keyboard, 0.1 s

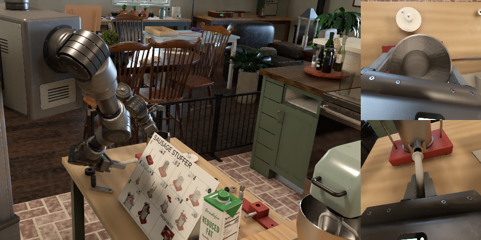R -199 801 1496, 77 42 48, 53 0 -85, 14. L -38 720 1589, 56 82 14, 24 0 -97, 104. Base. Camera 852, 2 36 93, 100 -7 0

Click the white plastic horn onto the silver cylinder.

R> d1 w1 x5 L> x10
